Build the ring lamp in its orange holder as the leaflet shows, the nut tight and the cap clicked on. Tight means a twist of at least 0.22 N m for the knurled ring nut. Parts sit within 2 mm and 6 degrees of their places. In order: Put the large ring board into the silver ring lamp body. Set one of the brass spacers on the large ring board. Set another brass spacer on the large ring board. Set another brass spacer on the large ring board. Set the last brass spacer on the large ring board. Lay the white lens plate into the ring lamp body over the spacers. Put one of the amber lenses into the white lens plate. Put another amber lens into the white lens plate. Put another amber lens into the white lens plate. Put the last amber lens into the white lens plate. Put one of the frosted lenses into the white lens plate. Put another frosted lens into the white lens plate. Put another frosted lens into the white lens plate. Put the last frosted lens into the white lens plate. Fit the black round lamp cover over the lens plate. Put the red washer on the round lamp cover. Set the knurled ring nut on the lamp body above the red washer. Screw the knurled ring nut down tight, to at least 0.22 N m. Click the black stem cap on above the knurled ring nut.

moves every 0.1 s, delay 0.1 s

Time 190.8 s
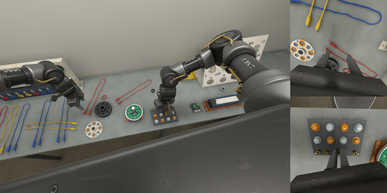C560 R526682331500600500410500457010e574577346 L402672334500600500480500598053e375565293 E485560

R499483500500499500500
R496477500500497500500
R492477500500494500500
R484483501500490500500
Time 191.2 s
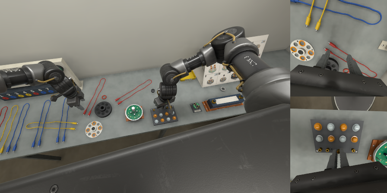C560 R525676331500600500411500455010e574572347 L402672334500600500480500598053e375565293 E485560

R476488502500487500500e474490505
R466492503500486500500e464491505
R459492503500486500500
R452493503500485500500
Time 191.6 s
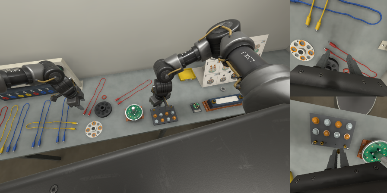C560 R515671332500600500419500441010e562568349 L402672334500600500480500598053e375565293 E485560

R447494504500485500500
R445497504500485500500
R446499504500486500500e449496493
R450500503500486500500
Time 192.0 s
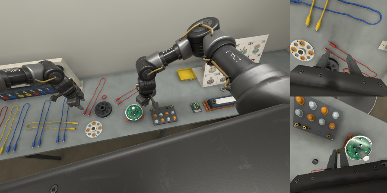C560 R495669334500600500433500426010e543568347 L402672334500600500480500598053e375565293 E485560

R456500504500486500500
R466501503500486500500
R473502502501486500500
R483503501501489500500
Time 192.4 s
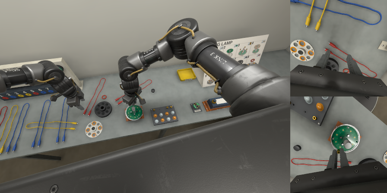C560 R479669335500600499448500415010e529567343 L402672334500600500480500598053e376565293 E485560

R490503501500493501500
R496502501500497501500
hold
hold
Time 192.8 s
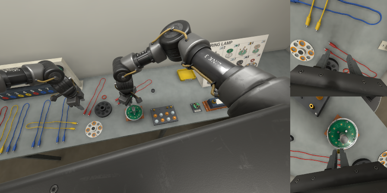C560 R476670335500600500455500410010e526567342 L402672334500600500480500598053e375565293 E485560

hold
R500499499
hold
hold
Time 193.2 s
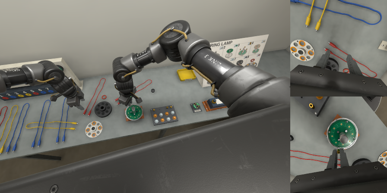C560 R475670335500600500455500411010e526567342 L402672334500600500480500598053e375565293 E485560

hold
R500505500
R500510499
R500512498
R500511500
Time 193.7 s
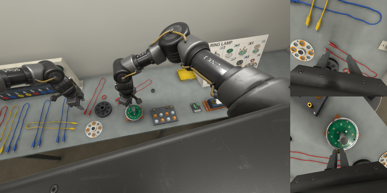C560 R475673335500600500455500410010e526569342 L402672334500600500480500598053e375565293 E485560

R501512500
R501513500
R500512500
R500508500
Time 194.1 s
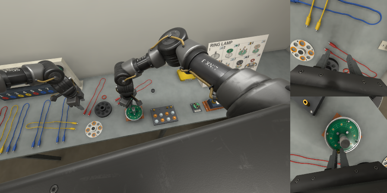C560 R475678335500600500455500411010e525573340 L402672334500600500480500598053e375565293 E485560

R500504500
hold
R500501500
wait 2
R500501500500500500507
hold
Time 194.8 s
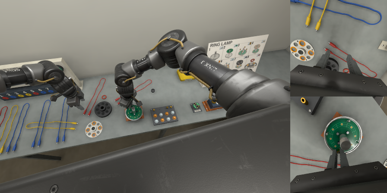C560 R475679335500600500455500411010e525574340 L402672334500600500480500598053e375565293 E485560

hold
hold
R500499500
R500497499
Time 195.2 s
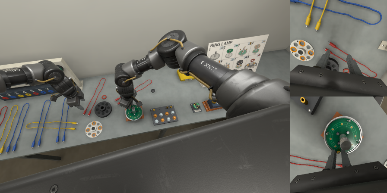C560 R475679335500600500455500411017e525574340 L402672334500600500480500598053e375565293 E485560

R500493500
R500490500
R500488500e499488503
R501486499500499500500
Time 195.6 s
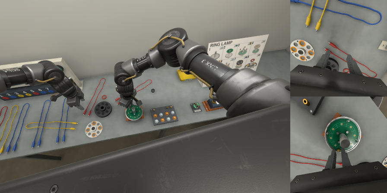C560 R475676335500600500455500411017e525571341 L402672334500600500480500598053e375565293 E485560

R504480500500497500500
R509474499500495500500
R517473498500492500503
R525479496500489499500
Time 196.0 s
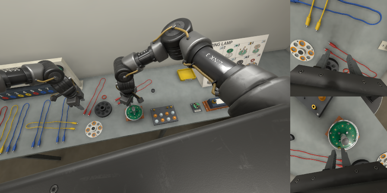C560 R479667334499600501461500408017e529564344 L402671334500600500480500598053e375565293 E485560

R534490496499488499500
R542502495499488500500
R549511494499488500500e539501509
R551515493500488500500e539503507
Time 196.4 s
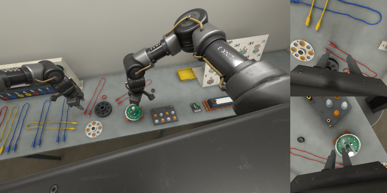C560 R494666333500600500476500403020e542562348 L402672334500600500480500598053e375565293 E485560

R547515494500488500500
R540515494500488500500
R531514496500489500500
R523515497500490500500
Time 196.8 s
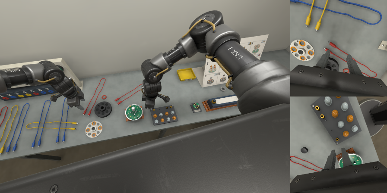C560 R510672331500600500492500400020e554564349 L402672334500600500480500598053e375565293 E485560

R514513498500492500500e514514498
R507511499e510514498
R502506500e506511498
R500503500e502505499
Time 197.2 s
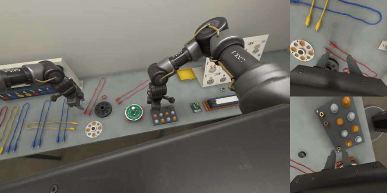C560 R513676330500600500499500400020e559569349 L402672334500600500480500598053e375565293 E485560

Re500503499
hold
hold
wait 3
R500506499
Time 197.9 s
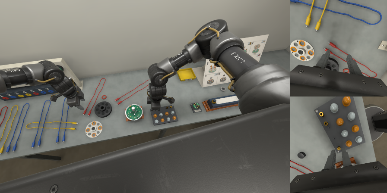C560 R513676330500600500499500400020e559570348 L402672334500600500480500598053e375565293 E485560

R500512499
R501515499
R501513500
R501508500
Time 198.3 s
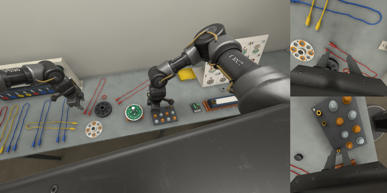C560 R513681330500600500499500400020e559573347 L402672334500600500480500598053e375565293 E485560

hold
hold
R500499499500500500489
hold
hold
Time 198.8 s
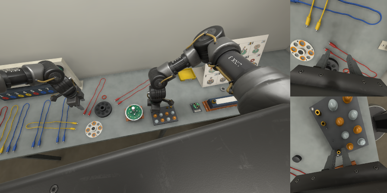C560 R514682330500600500499500400020e559574347 L402672334500600500480500598053e375565293 E485560

R500500500
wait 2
R500498500500500500497
R500490500
R499480500500499500500
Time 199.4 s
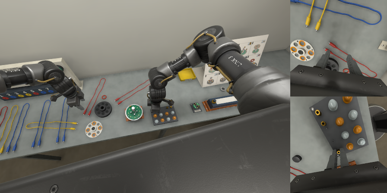C560 R514681330500600500499500400010e559573348 L402672334500600500480500598053e375565293 E485560

R495473499500496500500
R489472497500492500500
R479475494500488500500e477479503
R470478492500485499500
